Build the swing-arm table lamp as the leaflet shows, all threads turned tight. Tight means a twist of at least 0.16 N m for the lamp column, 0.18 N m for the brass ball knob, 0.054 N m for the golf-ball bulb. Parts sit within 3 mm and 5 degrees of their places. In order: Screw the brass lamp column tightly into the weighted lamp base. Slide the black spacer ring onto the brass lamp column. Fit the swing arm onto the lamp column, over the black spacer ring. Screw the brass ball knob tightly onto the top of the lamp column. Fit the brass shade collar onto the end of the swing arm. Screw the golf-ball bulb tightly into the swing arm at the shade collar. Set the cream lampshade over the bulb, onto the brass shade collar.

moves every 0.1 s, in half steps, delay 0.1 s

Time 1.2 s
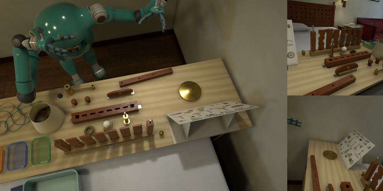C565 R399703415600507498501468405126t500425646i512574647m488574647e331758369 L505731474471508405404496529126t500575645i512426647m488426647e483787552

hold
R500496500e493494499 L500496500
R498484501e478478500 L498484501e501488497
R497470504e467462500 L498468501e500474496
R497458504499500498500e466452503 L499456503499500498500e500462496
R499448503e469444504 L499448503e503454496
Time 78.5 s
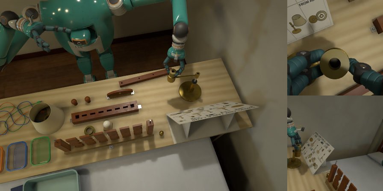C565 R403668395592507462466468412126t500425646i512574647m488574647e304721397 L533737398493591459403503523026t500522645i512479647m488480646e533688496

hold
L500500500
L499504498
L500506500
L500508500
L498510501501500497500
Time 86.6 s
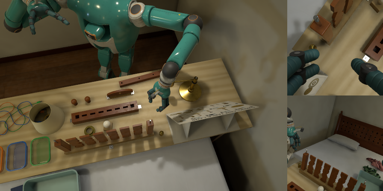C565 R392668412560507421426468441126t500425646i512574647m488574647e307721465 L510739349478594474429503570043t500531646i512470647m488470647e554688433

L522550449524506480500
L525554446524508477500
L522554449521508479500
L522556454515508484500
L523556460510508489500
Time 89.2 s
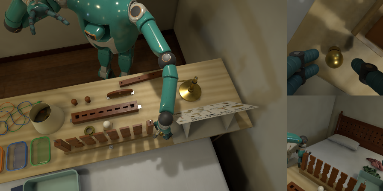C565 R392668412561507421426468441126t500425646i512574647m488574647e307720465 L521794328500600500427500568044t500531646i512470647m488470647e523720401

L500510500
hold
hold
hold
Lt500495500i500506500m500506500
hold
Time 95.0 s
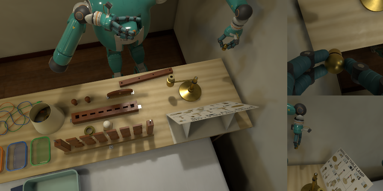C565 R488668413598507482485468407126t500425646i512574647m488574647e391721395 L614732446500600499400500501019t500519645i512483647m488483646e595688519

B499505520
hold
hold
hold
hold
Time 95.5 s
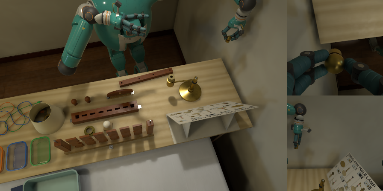C565 R494668416599507487490468406126t500425646i512574647m488574647e396721393 L618732454500600499400500496019t500519645i512483647m488483646e596688524

hold
hold
hold
hold
L495500494500488500500
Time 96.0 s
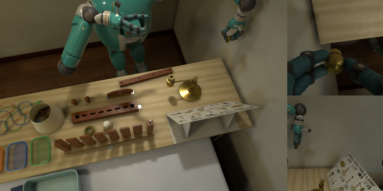C565 R494668416599507487490468406126t500425646i512574647m488574647e396721393 L618732454501600500400501496019t500519645i512483647m488483646e596688524

L489502487500474500500
L482502480500458500500
L476502474500446500500
L472502469500436500500
L470504466500426500500
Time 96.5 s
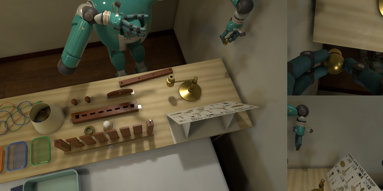C565 R494668416599507487490468406126t500425646i512574647m488574647e396721393 L614733449501600500407501462019t500519645i512483647m488483646e596688521

L468504462498422501500
L468502462498422501500
L467502463501422502500
L467502463501422502500e492492466
L467502463500420500500
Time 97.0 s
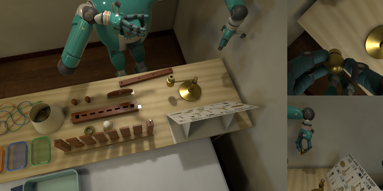C565 R494668416599507487490468406126t500425646i512574647m488574647e396721393 L604734439500600500462500408019t500519645i512483647m488483646e595688511

L468500462500420500500
L468502462498422501500
L467502465498422501500
L467502465500422500500
L468500462501422502500
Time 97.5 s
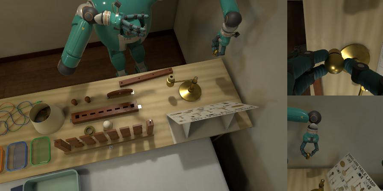C565 R494668416599507487490468406126t500425646i512574647m488574647e396721393 L596734429500600500533500406019t500519645i512483647m488483646e592687502

L468500462501420502500
L467502463500420500500e483490466
L467504465500422500500
L467500463500422500500
L467504463501422502500
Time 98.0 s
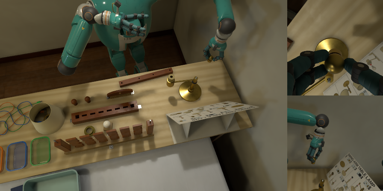C565 R494668416599507487490468406126t500425646i512574647m488574647e396720393 L588735419500600500584500446019t500519645i512483647m488483646e589686495

L468502462500422500500
L469504464500422500500
L467504465500422500500
L469506464500422500500
L469508464500422500500
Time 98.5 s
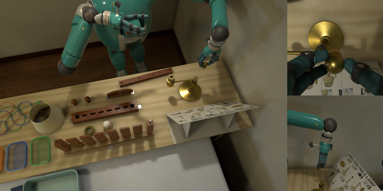C565 R494668416599507487490468406126t500425646i512574647m488574647e396721393 L578736408500600500597500523019t500519645i512483647m488483646e582686482

L471516467500424500500
L473520471500428500500
L480524476500438500500
L485524483498452501500
L491524491498468501500
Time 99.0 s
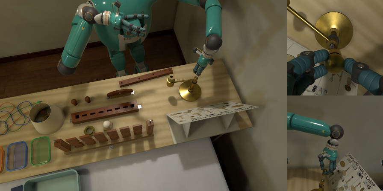C565 R494668416599507487490468406126t500425646i512574647m488574647e396721393 L572741402500600500569500572019t500519645i512483647m488483646e577687476

L496520495500482500500
L499512498500492500500
hold
hold
hold
L498502501
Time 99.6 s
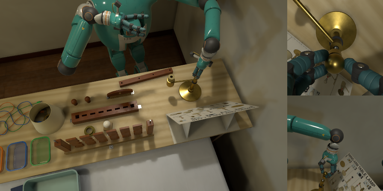C565 R494668416599507487490468406126t500425646i512574647m488574647e396721393 L571744401500600500560501580019t500519645i512483647m488483646e577689475

L499506503503500501500
L501510502
L501512502502500499500
L500510504
L499510503502500499500
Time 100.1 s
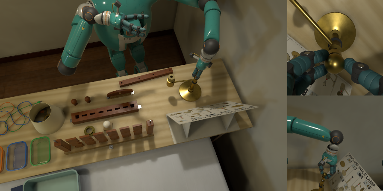C565 R494668416599507487490468406126t500425646i512574647m488574647e396721393 L571747401500600501560499580019t500519645i512483647m488483646e577689475

L501510502e497496499
L500510500
L500508500
L500512500
L500508500
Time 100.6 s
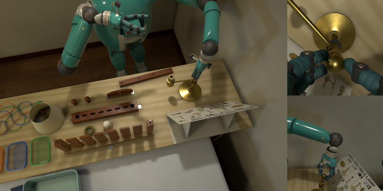C565 R494668416599507487490468406126t500425646i512574647m488574647e396721393 L571749401500600502560499580019t500519645i512483647m488483646e577689475

hold
hold
L500504500500522500500t500487495i500510496
L500504500500550500500m500509497
L500504500500582500500
L500504500500606500500
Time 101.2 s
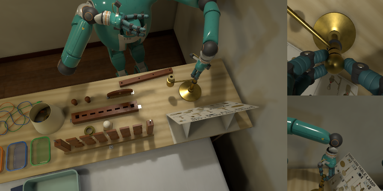C565 R494668416599507487490468406126t500425646i512574647m488574647e396721393 L571750401500600501578499563019t500519645i512484646m488483646e577691475

L500504500500616500500
L499504498500620500500
L499504498500620500500
L499504498500620500500
L499504498500620500500
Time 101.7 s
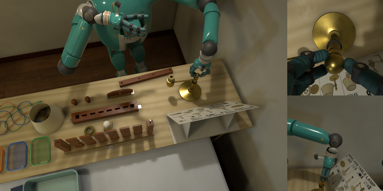C565 R494668416599507487490468406126t500425646i512574647m488574647e396721393 L571750401501600500593499462019t500519645i512484646m488483646e578693475

L497504499500620500500
L497504499500620500500
L497504499500620500500
L497504499500620500500
L497504499500620500500
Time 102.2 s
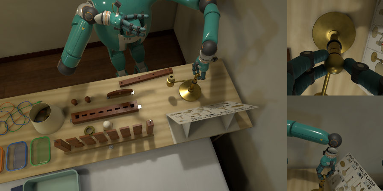C565 R494668416599507487490468406126t500425646i512574647m488574647e396721393 L571750401501600499508499400019t500519645i512483646m488483646e579695476

L498504501500620500500
L498504501500620500500
L498504501500620500500
L498504501500620500500
L498504501500620500500e499502498
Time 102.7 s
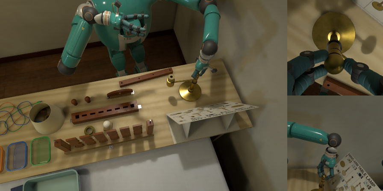C565 R494668416599507487490468406126t500425646i512574647m488574647e396721393 L571750401500600498421499438019t500519645i512483646m488483646e580697476

L498504501500620500500
L498504501500620500500
L498504501500620500500
L498504501500620500500
L498504501500620500500
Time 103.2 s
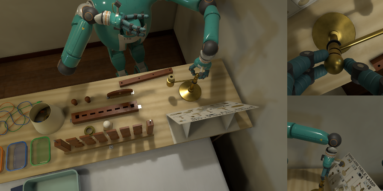C565 R494668416599507487490468406126t500425646i512574647m488574647e396721393 L571750401498600500414499552019t500519645i512483646m488483646e579698475

L498504501500620500500
L500504500500612500500
L500504500500572500500
L498504501502528499500
hold
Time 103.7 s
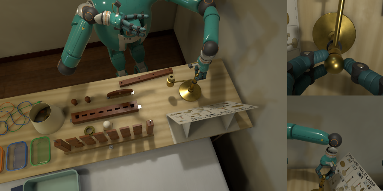C565 R494668416599507487490468406126t500425646i512574647m488574647e396721393 L571750401499600501482499598019t500519645i512483646m488483646e579699475

hold
L500500500500500500500
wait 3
L500502500500498500500t500489496i500509497m500508498
L498504501501494502500t500495498i500504499m500503499
L498506501501476502500t500501500i500499500m500499500
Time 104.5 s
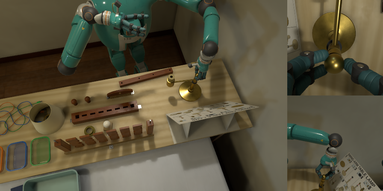C565 R494668416599507487490468406126t500425646i512574647m488574647e396720393 L571750401499600501482499598019t500519645i512483646m488483647e579699475

L498504501500454500500t500502500i500498500m500498500
L498502501500426500500t500503500i500497500m500497500
L500498500499402498500t500503500i500497500
L499496498499392498500t500501500
L499496498499390498500
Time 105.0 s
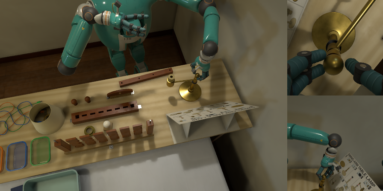C565 R494668416599507487490468406126t500425646i512574647m488574647e396721393 L571750402499600500429499570026t500522645i512480647m488479647e579699475

L499498498502390499500t500501500i500498500m500499500
L500498500502390499500t500501500m500499500
L499498498500388500500
L501498497500388500500m500499500
L502500499502388499500
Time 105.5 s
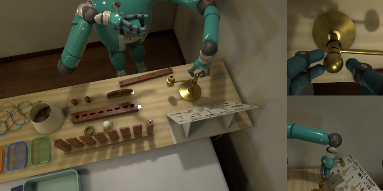C565 R494668416599507487490468406126t500425646i512574647m488574647e396721393 L570750401499600500403499475028t500523645i512478647m488478647e579698475

L500500500502390499500
L500500500500390500500
L500500500500390500500e498488501
L502500499500390500500
L502500499500388500500
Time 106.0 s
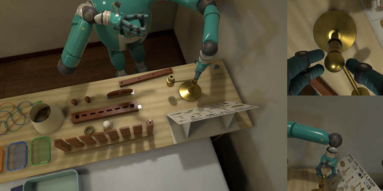C565 R494668416599507487490468406126t500425646i512574647m488574647e396720393 L571749401500600500481500402029t500523645i512477647m488478647e579695475

L502502499500388500500
L502500499502390499500
L501498502502390499500
L501500502500388500500
L501500502500388500500
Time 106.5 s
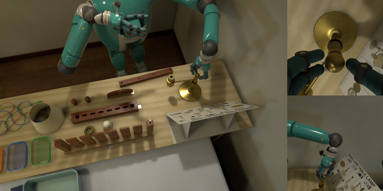C565 R494668416599507487490468406126t500425646i512574647m488574647e396721393 L571750401500600500568500426029t500523645i512477647m488478647e578695475

L501500502500390500500
L500500500500390500500
L500500500500390500500
L500500500500388500500
L500500500500388500500
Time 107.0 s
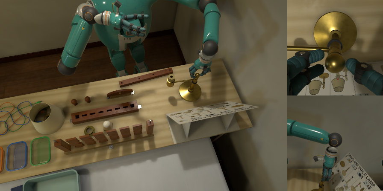C565 R494668416599507487490468406126t500425646i512574647m488574647e396721393 L571750401500600500598500520029t500523645i512477647m488478647e578693475

L498500501500390500500
L498500501500398500500e498486501
L501500502500434500500
L500500500
L500500500501496502500
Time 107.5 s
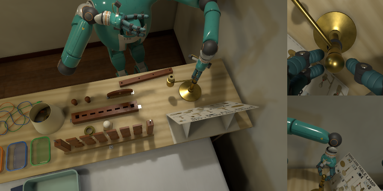C565 R494668416599507487490468406126t500425646i512574647m488574647e396721393 L571750401500600500553500585029t500523645i512477647m488478647e578691476

hold
hold
L498500501500502500500t500497501i500505500m500505500
L500500500500506500500t500496501
L500500500500514500500t500495500i500505500m500505500
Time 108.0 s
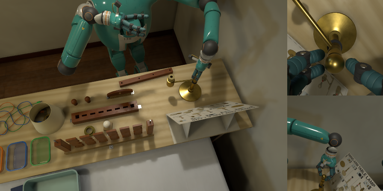C565 R494668416599507487490468406126t500425646i512574647m488574647e396721393 L571750401499600500554500584026t500522646i512479647m488480647e578691475

L500500500500522500500t500494500i500505500m500505500
L500500500500540500500t500495498i500503499m500504499
L500502500500560500500t500490496i500506497m500507497
L499502498500586500500t500487494i500509496m500510496
L499500498500606500500
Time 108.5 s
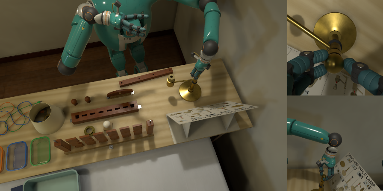C565 R494668416599507487490468406126t500425646i512574647m488574647e396721393 L571750401500600501587500550019t500519645i512483646m488483647e578692475

L499500498498614501500t500487495i500509497m500511496
L499500498498616501500
L499500498500616500500
L499500498500616500500
L497500499500616500500
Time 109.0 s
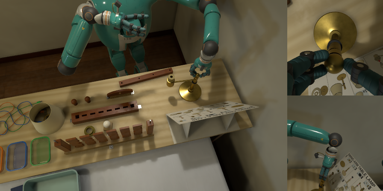C565 R494668416599507487490468406126t500425646i512574647m488574647e396721393 L571750401500600501585501448018t500519645i512484646m488483646e579695475

L497500499498618501500
L497500499498618501500
L497500499500616500500
L496500500500618500500
L496500500500618500500
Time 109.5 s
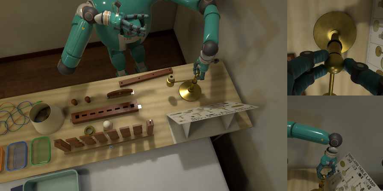C565 R494668416599507487490468406126t500425646i512574647m488574647e396721393 L571750401500600501505501400018t500519645i512484646m488483646e579696475

L496500502500616500500
L496500502500616500500
L496500502500616500500
L496500502498618501500
L497500504501618502500e501498502
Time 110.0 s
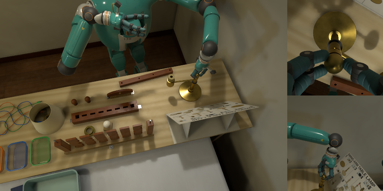C565 R494668416599507487490468406126t500425646i512574647m488574647e396721393 L571750401500600500409500458018t500519645i512484646m488483646e579698475

L499500503500616500500
L499500503500616500500
L499500503500618500500
L499500503500618500500
L499500503500616500500
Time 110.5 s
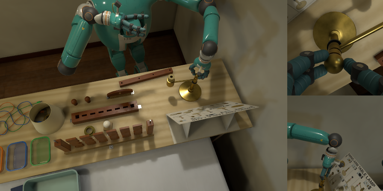C565 R494668416599507487490468406126t500425646i512574647m488574647e396721393 L571750401500600500421500561018t500518645i512484646m488483646e579698475

L501500502501616502500
L501500502501608502500
L501500502500568500500
L500500500500526500500
L500500500
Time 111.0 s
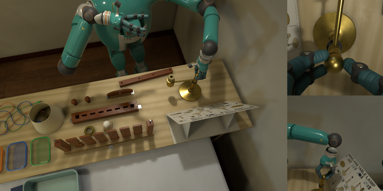C565 R494668416599507487490468406126t500425646i512574647m488574647e396721393 L571750401500600500483500598018t500519645i512484646m488483646e579699475

hold
Lt500490496i500506498m500508497
L500500500500498500500t500497499i500502499m500503499
L500500500500492500500t500501500i500499500m500499500
L500500500500476500500t500502500i500498500m500498500
L500500500500454500500t500503500i500497500m500497500
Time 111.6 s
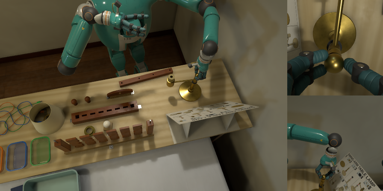C565 R494668416599507487490468406126t500425646i512574647m488574647e396721393 L571750401500600500475500597022t500520645i512482646m488481647e579699475

L500500500500422500500t500503500i500497500
L500500500500396500500t500502500m500498500
L500500500500384500500i500498500
L499500498502380499500
L499500498502380499500e496490497
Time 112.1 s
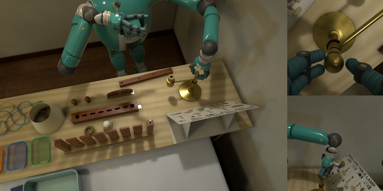C565 R494668416599507487490468406126t500425646i512574647m488574647e396721393 L571750401500600500412500548027t500523645i512479646m488478647e580699475

L499500498500380500500i500499500
L500500500500380500500
L500500500500380500500
L502500499500380500500
L502500499500382500500
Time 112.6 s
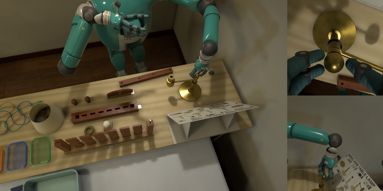C565 R494668416599507487490468406126t500425646i512574647m488574647e396721393 L571750401499600500425500434028t500523645i512478646m488478647e579697475

L502500499502382499500
L502500499502380499500
L500500500500380500500
L500500500500380500500
L502500499500380500500e496488502
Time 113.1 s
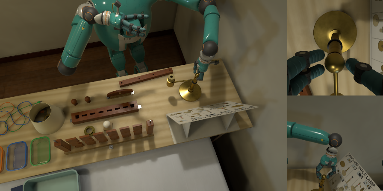C565 R494668416599507487490468406126t500425646i512574647m488574647e396721393 L571750401499600500526500403028t500523645i512478646m488478647e579696475

L502500499500380500500
L500498500500380500500
L501502502502380499500
L501500502502382499500
L501500502500382500500
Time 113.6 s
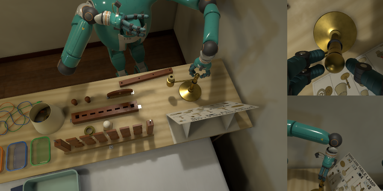C565 R494668416599507487490468406126t500425646i512574647m488574647e396721394 L571750401500600501598500480028t500523645i512478646m488478647e578694475

L501500502500380500500
L498498501500380500500
L498498501500380500500
L498500501500388500500
L500502500500430500500
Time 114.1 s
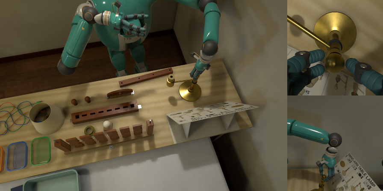C565 R494668416599507487490468406126t500425646i512574647m488574647e396721394 L571750401500600500563500578028t500523645i512478646m488478647e578692476

L500500500500474500500
hold
hold
L500500500500504500500t500496500i500503500m500504500
L500500500500506500500t500495500i500504500m500505500
